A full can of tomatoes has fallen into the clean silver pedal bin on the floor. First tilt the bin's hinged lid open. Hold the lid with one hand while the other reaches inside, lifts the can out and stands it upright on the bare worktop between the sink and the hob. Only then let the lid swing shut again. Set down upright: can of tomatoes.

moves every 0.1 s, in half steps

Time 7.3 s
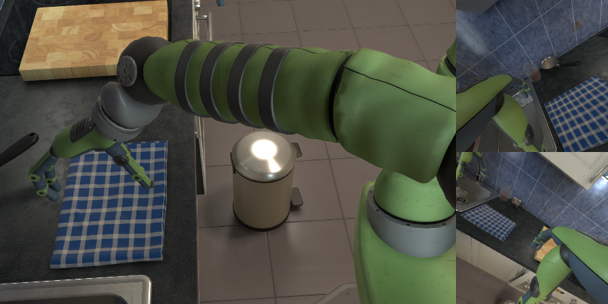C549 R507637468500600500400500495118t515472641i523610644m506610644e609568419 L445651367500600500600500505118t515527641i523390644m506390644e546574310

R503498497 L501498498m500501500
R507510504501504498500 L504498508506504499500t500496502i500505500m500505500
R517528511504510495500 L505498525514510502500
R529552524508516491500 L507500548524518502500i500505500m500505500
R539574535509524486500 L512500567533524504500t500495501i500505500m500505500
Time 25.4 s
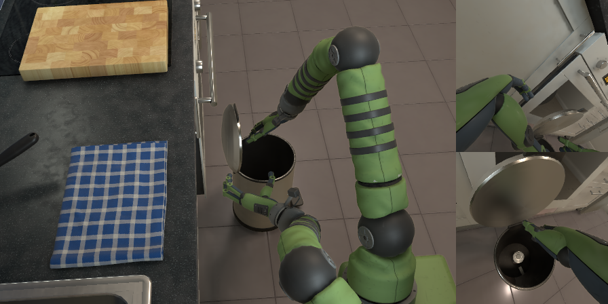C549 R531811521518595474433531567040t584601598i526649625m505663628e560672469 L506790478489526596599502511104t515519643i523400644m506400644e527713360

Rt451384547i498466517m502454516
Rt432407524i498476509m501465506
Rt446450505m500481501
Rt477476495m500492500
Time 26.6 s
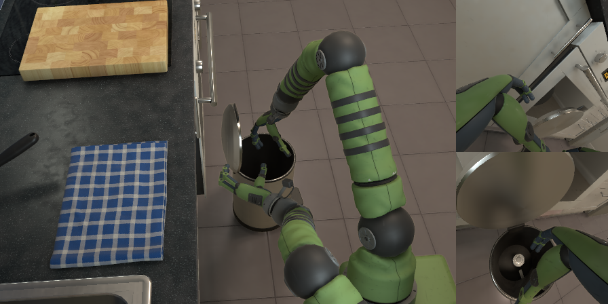C549 R527815525521594473428534561107t515481643i523602644m506603644e553679473 L503792488488526596599506511093t515515645i523407644m506407644e531722366

R471524525496486499500t500501500i500499500 L479518584i500505500m500505500
Rt500498498 L486518579i500505500m500505500
Rt500499499 L488516573500498503500t500496499i500505500m500505500
L492516569t500496500i500505500m500505500
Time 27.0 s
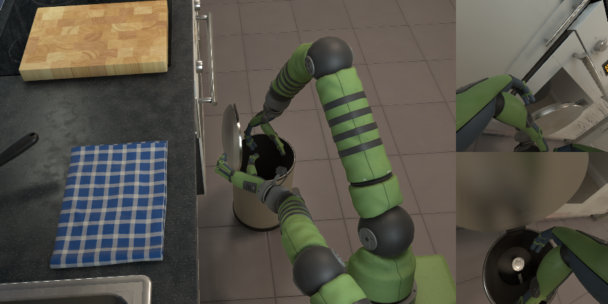C549 R523818529523593472424536555104t515482643i523601644m506601644e549684476 L499795501488526596599509510081t515510643i523414644m506413644e537735372

L494512555t500495501i500505500m500505500
Lt500495501i500505500m500505500
Lt499495501i500505500m500505500
Lt499495501i500505500m500505500
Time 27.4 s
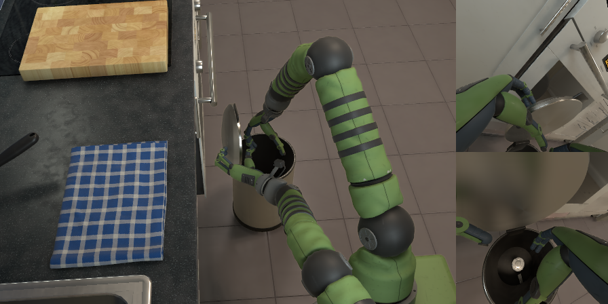C549 R522819529524593472424536555105t515481643i523601644m506601644e549684476 L498798509487526596599509511068t515503644i523421644m506420644e542744375

Lt500495501i500505500m500505500
Lt500495501i500505500m500505500
Lt500495501i500505500m500505500
Lt500495501i500505500m500505500
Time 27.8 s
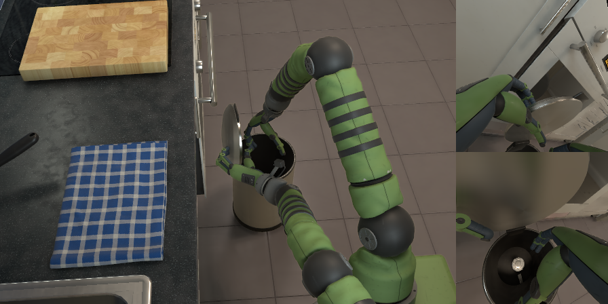C549 R522819529524593472424536555105t515481643i523601644m506601644e549684476 L498798509487526596599509511056t515497645i523427644m506427644e542744376

Lt500496500i500505500m500505500
Lt500496500i500505500m500505500
Lt500501500i501500500m500501500
Lt500496501i500502499m500501499
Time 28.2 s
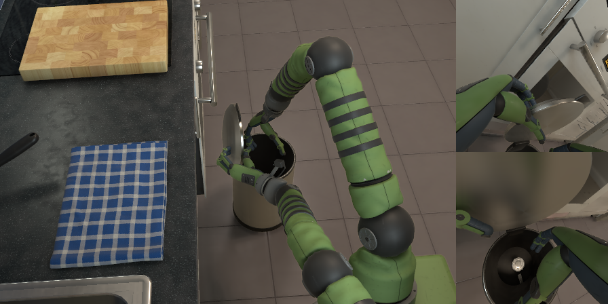C549 R522819529524593472424536555105t515481643i523601644m506601644e549684476 L498798509486526596599510511049t515494646i523430644m506430644e542744376

Lt500492501i499505498m500503498
Lt500488502i499508498
Lm500504499
Lt500491501i499509498m500506499
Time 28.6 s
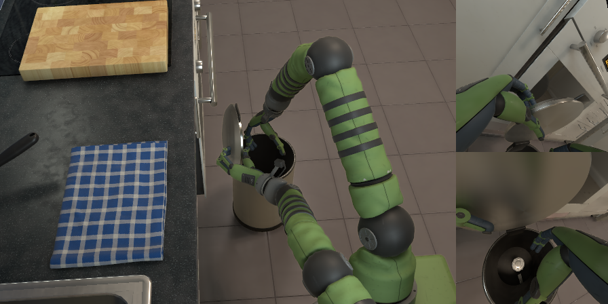C549 R522819529524593472424536555105t515481643i523601644m506601644e549684476 L498798509486526596599510512043t515488647i523431643m506430643e542744376

hold
Lt500494500
Lm500506498
R500514500
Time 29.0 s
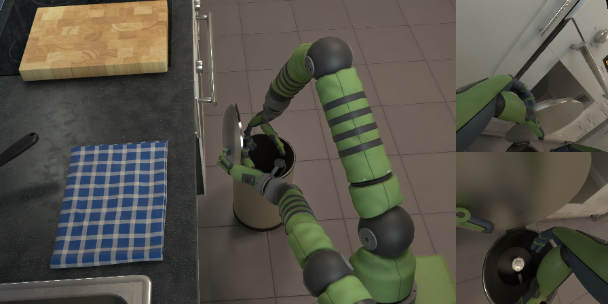C549 R522819529524593472424536555105t515481643i523601644m506601644e549684476 L498798509485526595599510512043t515489647i523431643m506431644e542744376

R501542498
R501578498
R501608498
R501628498e496594561
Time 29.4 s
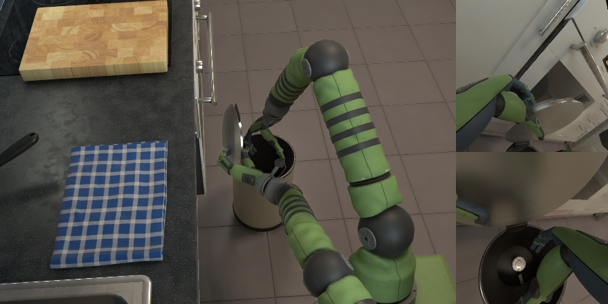C549 R522827529524593472424536555105t515481643i523601644m506601644e548690480 L498798509485526595599510512043t515489647i523431643m506431644e542744376

R501638498e502606564
R501642498500500500500e507612563
R501640498e508616559
R503626497e510608550
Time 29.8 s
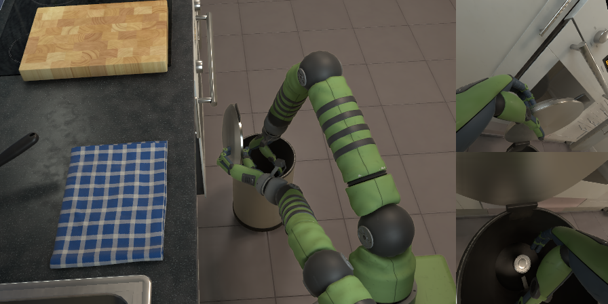C549 R523848529524593472424536554105t515481643i523601644m506601644e548705489 L498798509485526595599510512043t515489647i523431643m506431644e542744376

R503606497e509592539
R501574498e511568527
hold
hold
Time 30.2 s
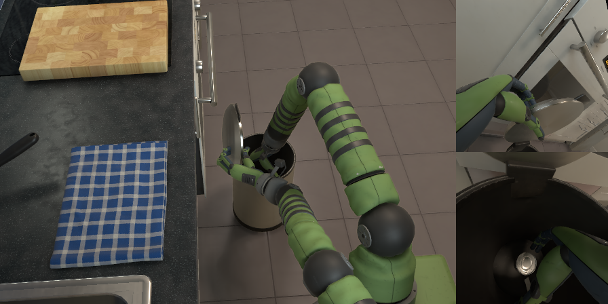C549 R523863529524593472424536555105t515481643i523601644m506601644e549717494 L498798509485526595599510512043t515489647i523431643m506431644e542744376

hold
hold
R500502500
R500520500
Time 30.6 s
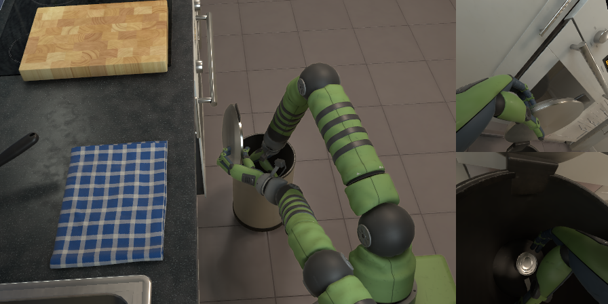C549 R523863529524593472424536555105t515481643i523601644m506601644e550717495 L498798509485526595599510512043t515489647i523431643m506431644e542744376

R500544500
R500564500
R500576497
R500578500
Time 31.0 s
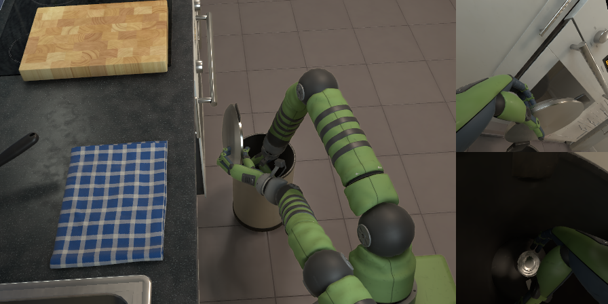C549 R523870529524593472424536555105t515481643i523601644m506601644e549725496 L498798509485526595599510512043t515489647i523431643m506431644e542744376

R498578499501498498500
R498576499e505578512
R498568499e507574511
R500548500502500501500e509552508
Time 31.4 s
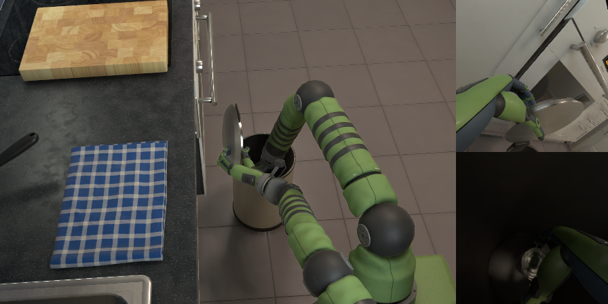C549 R522882529525593472424537554105t515481643i523601644m506601644e549736498 L498798509485526595599510512043t515489647i523431643m506431644e542744376

R502526501e505530504
Re502514501
hold
hold
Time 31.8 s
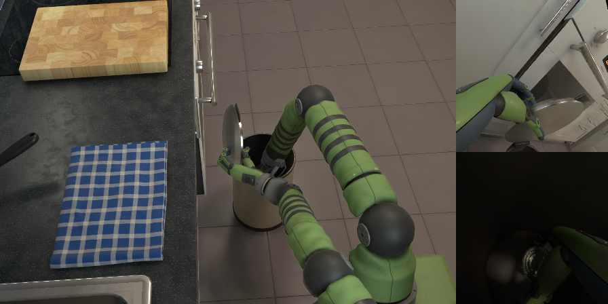C549 R523887529524593472424536554105t515481643i523601644m506601644e550739499 L498798509485526595599510512043t515489647i523431643m506431644e542744376

hold
hold
hold
Rt500504501i500495500m500495500
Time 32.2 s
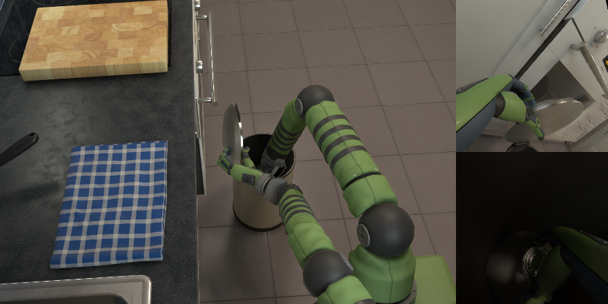C549 R523886529524593472424536554105t515481643i523601644m506601644e550739499 L498798509485526595599510512043t515489647i523431643m506431644e542744376

hold
Rt500504501i500495500m500495500
Ri500495500m500495500
Rt500501501i500495500m500499500
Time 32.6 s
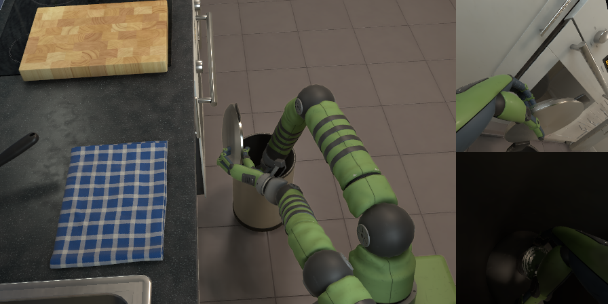C549 R522886529524593472424536554095t515485644i523595644m506596644e550739499 L498798509485526595599510512043t515489647i523431643m506431644e542744376

Rt500499501i501500500m500501500
Rt500504500i500496500m500498499
Rt500517502i499488500m500493499
Rt501533500i498477498m500486498
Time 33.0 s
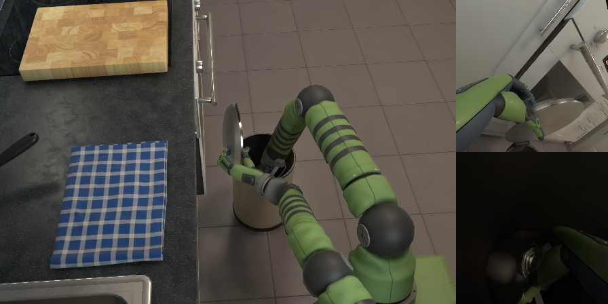C549 R523886529524593472424536554094t515485645i523593644m506594643e550739499 L498798509485526595599510512043t515489647i523431643m506431644e542744376

Rt501536502i498476498m500486499
R500504497t501534503i498474497
Rt500527502i498468496m500480497
hold
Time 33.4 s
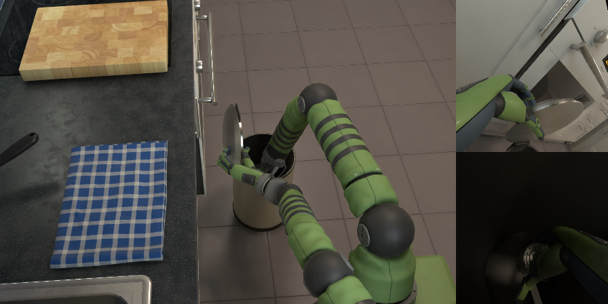C549 R522885529523594473424534555089t516494644i524598644m506599644e552738499 L498798509485526595599510512043t515489647i523431643m506431644e542745376

Lt501494501i500508499m500505499
Rt500526502i498470497m500481498
hold
hold
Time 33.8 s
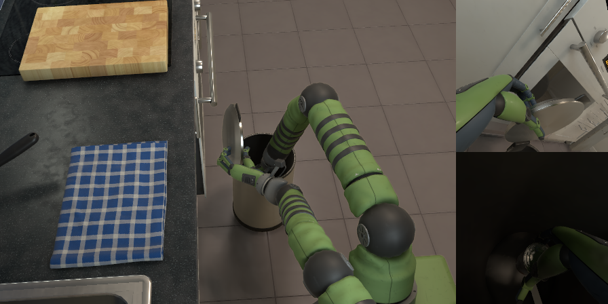C549 R522885529523594473424534555089t516494644i524598644m505599645e552738499 L498798509485526595599510512043t515488647i524431644m506431644e542745376

R501500496
R501490496
R501480496
R501472496
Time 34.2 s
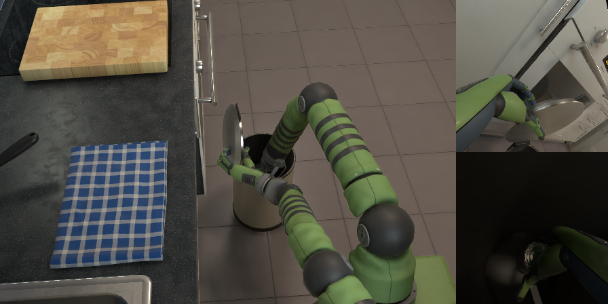C549 R522884529523593473424535555086t517498645i524599644m505600645e551737499 L498798509485526595599510512042t516489647i524432644m506431644e542744376

R501464498t499521501i498467497m501478496
R502462501
R499470502
R499478502
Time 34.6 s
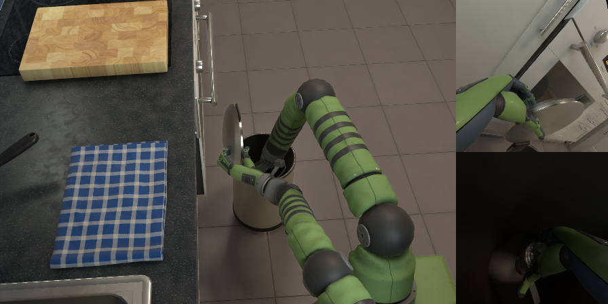C549 R522880529524593472424536554081t516503645i525598644m505599645e550733498 L498798509485526595599510512042t516489647i524432644m506431644e542744376

hold
hold
R500494500
hold
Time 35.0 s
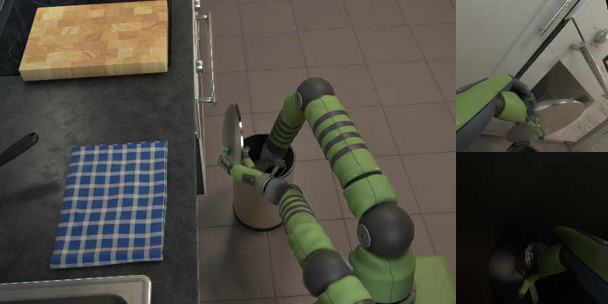C549 R522879529524593472424536554081t516503645i525598644m505599645e549732498 L498798509486526595599510512042t516489647i524432644m506431644e542744376

R500490500t500515500i497467496m501478496
R500466500e506478499
R500434500
R500396500
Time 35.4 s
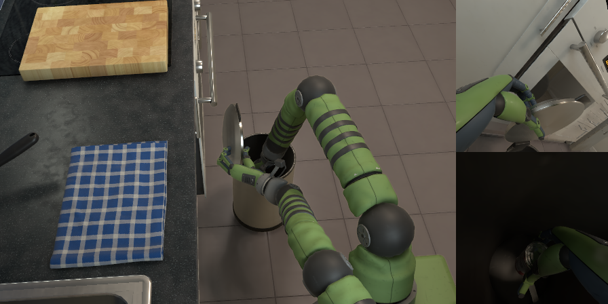C549 R522877529524593472424536554081t516503645i525598644m505599645e550729497 L498798509485526595599510512042t516489647i524432644m506431644e542744376

R500366500
R500350500e492376460
R500340500e491372451
R501338498e492374444
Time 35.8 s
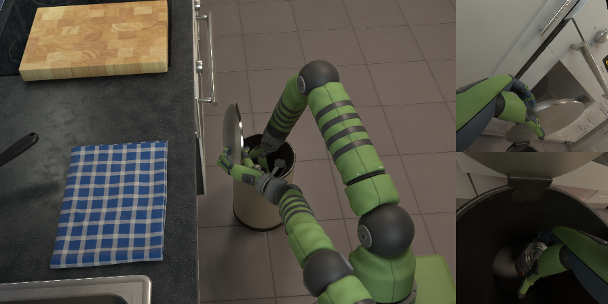C549 R522856529524593473424536554081t516503645i525598644m505599645e549711492 L498798509485526596599510512042t516489647i524432644m506431644e542744376

R501336498e492378438
R501336498e493384434
R503338500500498500500e498392431
R507338501501496498500e501398428
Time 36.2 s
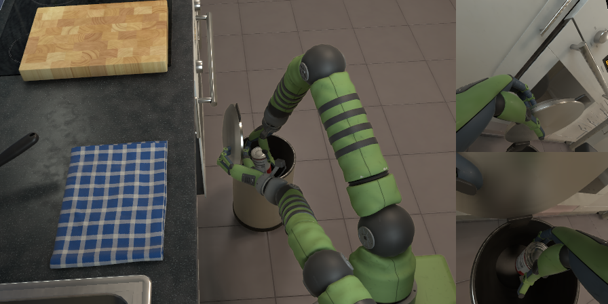C549 R522832529524593473424536554081t516503645i525598644m505599645e548693483 L498798509485526595599510512042t516489647i524432644m506431644e542744376

R510338503501492496500e496406424
R516338506504486493500e491412420
R521340509506482490500e486420420
R525340511507478488500e486428420
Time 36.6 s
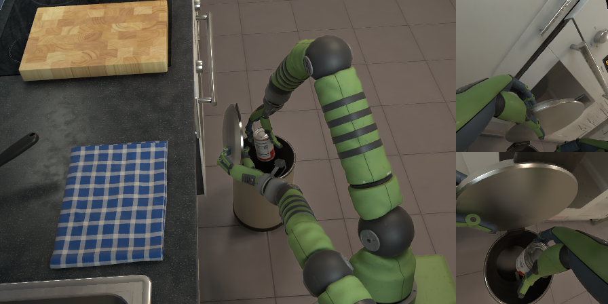C549 R524809530528593476422537550081t516503645i525598644m505599645e547678471 L498798509485526595599510512042t516489647i524432644m506431644e542744376

R527340512507476488500e487436422
R527340512507474488500t501514500i496467496e490442424
R525340511507474488500e495448428
R520340507506476490500e501452430
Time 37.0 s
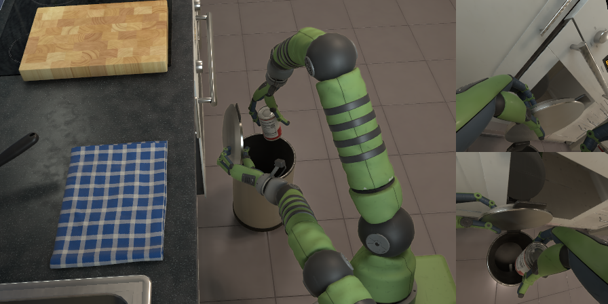C549 R529786532537592483418540542081t517503645i524598644m505599645e546669458 L498798509485526595599510512042t516489647i524432644m506431644e542744376

R516338500505478494500e504456433
R505338494503480497500e507460435
R496338486502482501500e507462438 Lt500494500m500504499
R485340477499484504500e503468440
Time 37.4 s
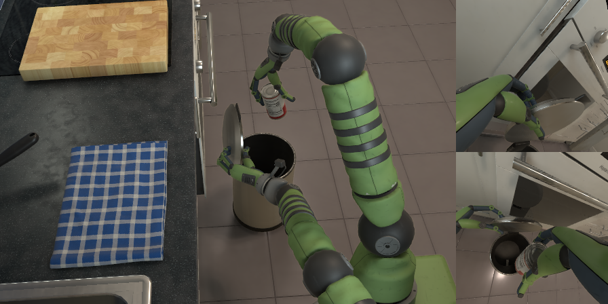C549 R530763532540591490415541533081t517503645i524598644m505599645e548662448 L498798509485526595599510512043t515489647i524432644m506431644e542744376

R476342470498486509500e493474442
R467346462495488512500e478482442
R458350457494490516500e461490444
R449352452492492519500t498514500m502479496e463492448
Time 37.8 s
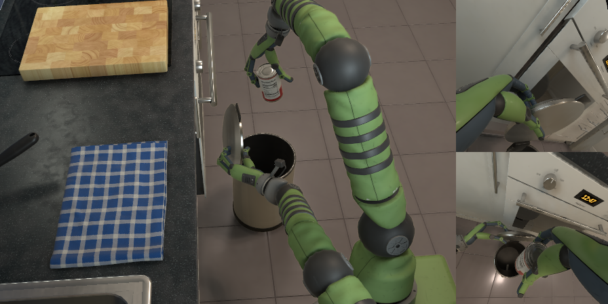C549 R526740528536593491411537527081t517503645i524598644m505599645e546658439 L498798509485526595599510512043t515489647i524431644m506431644e542744376

R444356448491492521500
R441358446489494522500
R441362443489494522500
R441362443488496524500
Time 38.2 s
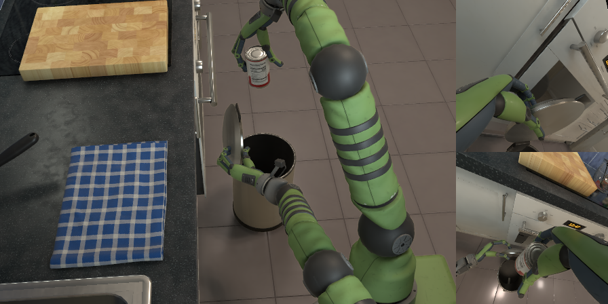C549 R516720520526596488407528522081t516503645i524598644m505599645e544656432 L498798509485526595599510512043t515489647i524431644m506431644e542744376

R441362443488496524500e524488486
R442364444488496524500e526490493
R441366443489494522500e525490498
R433374436491494521500e516492493
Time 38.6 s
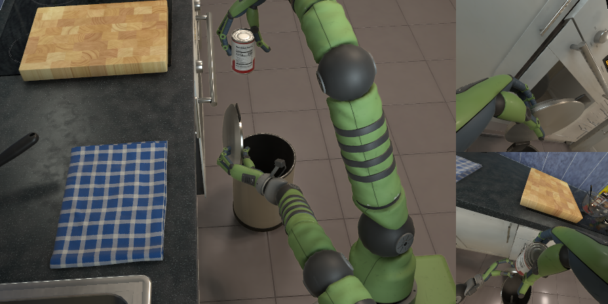C549 R508702513516597483404519519081t516503645i524598644m505599645e547654430 L498798509485526595599510512043t515489647i524431644m506431644e542745376

R425384427492494519500e504494485
R414404413496492515500e490496468
R406426401499492510500e474498453
R398452391503492503500e462500437
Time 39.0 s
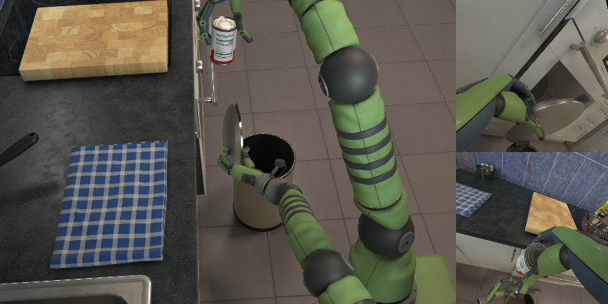C549 R494685500508598480402511514081t516503645i524598644m505599645e547653426 L498798509485526595599510512043t515489647i524431644m506431644e542744376

R395474386507492498500e455502426
R391488383508492494500
R393496382508490494500
R391498381508490494500
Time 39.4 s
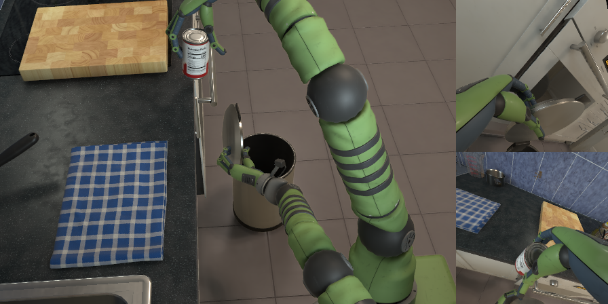C549 R478682484511598484401513510081t516503645i524598644m505599645e540654415 L498798509485526595599510512043t515489647i524431644m506431644e542745376

R393498382509490495500
R396502387509492495500
R406508398509492495500
R431524424
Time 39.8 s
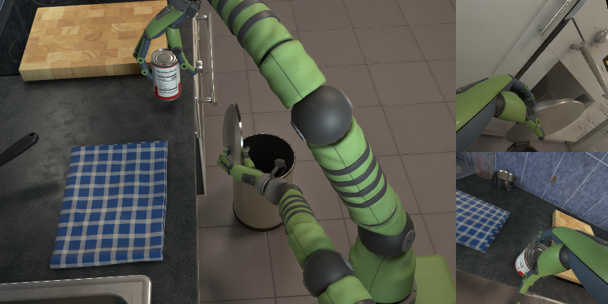C549 R462683467515598489401516506081t516503645i524598644m505599645e532657404 L498798509485526595599510512043t515489647i524431644m506431644e542745376

R459538453
R482534477
hold
hold
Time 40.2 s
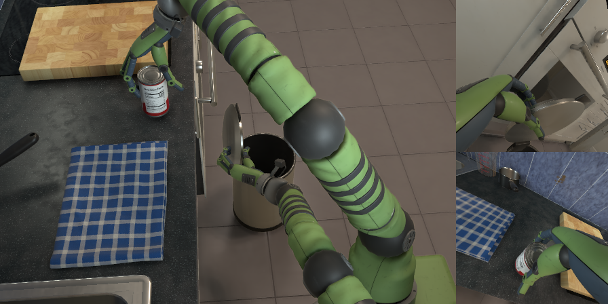C549 R457688462516598491402517505081t516503645i524598644m505599645e529658399 L498798509485526595599510512043t515489647i524431644m506431644e542745376

hold
hold
hold
hold
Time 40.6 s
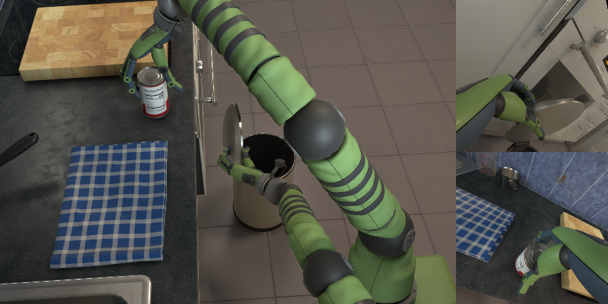C549 R457689462516598491402517505081t516503645i524598644m505599645e529658399 L498798509485526595599510512043t515489647i524431644m506431644e542745376

hold
R504494498
hold
Rt499513500i496466496m502479496
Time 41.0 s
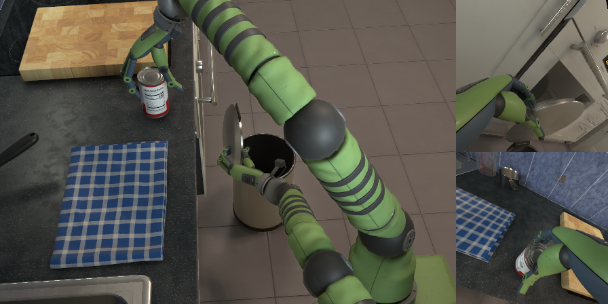C549 R457689462516598491402517505081t516503645i524598644m505599645e529658399 L498798509485526595599510512043t515489647i524431644m506431644e542745376

hold
hold
R501498498500500500500
R501502498
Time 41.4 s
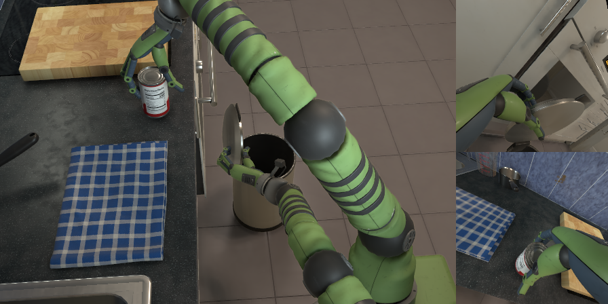C549 R457689462516598491402517505081t516502645i523598644m505599645e529658399 L498798509485526595599510512043t515489647i524431644m506431644e542745376

R500508497
R500510497501500498500
R500510497
R503494500500500500500 L501498498500500500500
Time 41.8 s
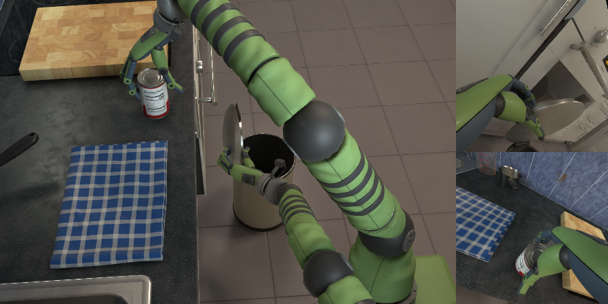C549 R456690462517598491402517505081t516502645i523598644m505599645e529659398 L498798509485526595599510512043t515489647i524431644m506431644e542745376

hold
R506494499
hold
hold
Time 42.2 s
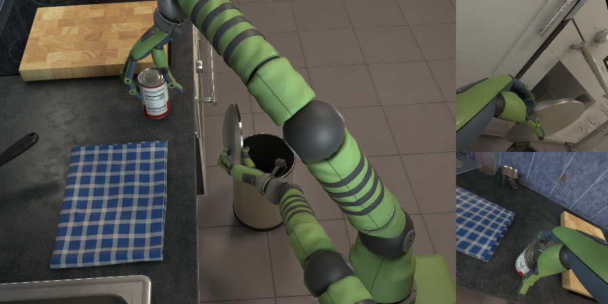C549 R457690462517598491402517505081t516502645i523598644m505599645e529659399 L498798509484526595599510513043t515489647i524431644m506431644e543745376

hold
R501496498
R501500498
R501504498501500498500
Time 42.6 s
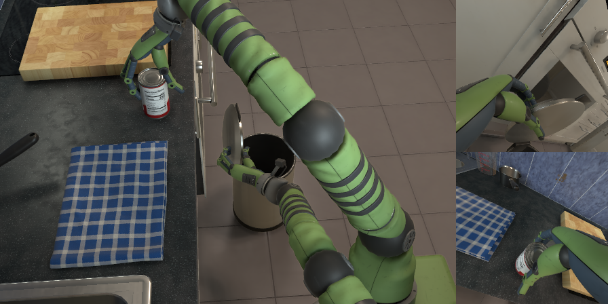C549 R457690462517598491402517505081t516502645i523598644m505598645e529659399 L498798509484526595599510513043t515489647i524431644m506431644e543745376

R501508498
R501496498500500500500 L501498498500500500500
hold
hold
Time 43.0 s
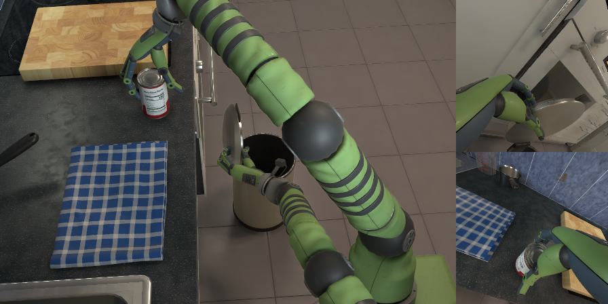C549 R456690462517598491402517505081t516502645i523598644m505599645e529659399 L498798509484526595599510514042t515488647i524431644m506431644e543745376

hold
hold
Rt499512501
Ri497470498m502481498
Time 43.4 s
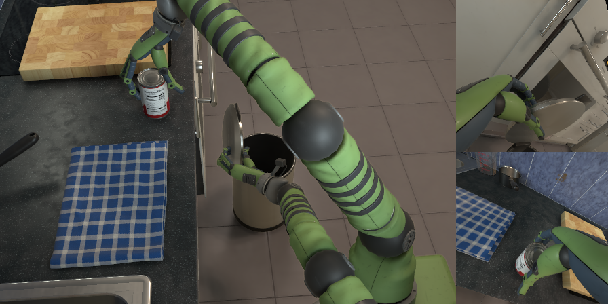C549 R457690462517598491402517505081t516502645i523598644m505598645e529659399 L498798509484526595598510514042t515488647i524432644m506431644e543745376

R503498497501500498500t499506505i498485500m501491499
Rt500502500i500501500m500501500
Rt501502499i500503500m500503500
Rt501501498i500505500m500505500
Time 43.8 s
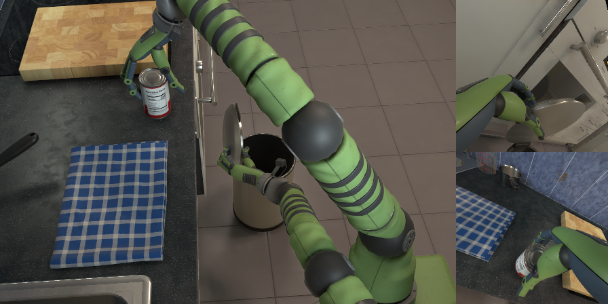C549 R457690462518598491402518505082t515500647i523597645m505598645e528659399 L498798509484526595598510514042t515488647i524431644m506431644e543745376

Rt501499499i500503500m500503500
Rt500497500i500503500m500503500
Rt500485497i500509499m501509499
Rt500477497i500509499
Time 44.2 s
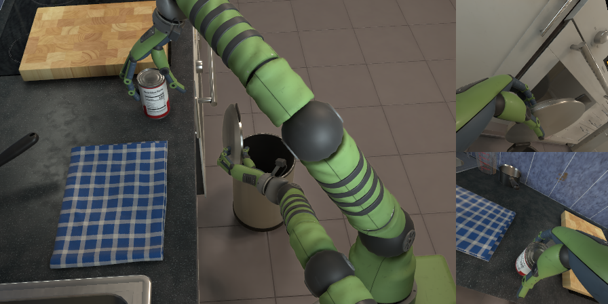C549 R457690462518598491402518505090t516498645i524603645m505603645e528659399 L498798509484526595598510514042t515488647i524431644m506431644e543745376

Rt500477496
hold
Ri499500500
hold
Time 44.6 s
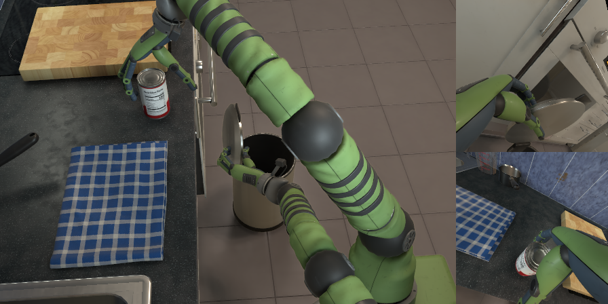C549 R457690462518598491402518505118t516473641i523611644m506610644e528659399 L498798509484526595598510514042t515488647i524431644m506431644e543745376

hold
hold
hold
hold
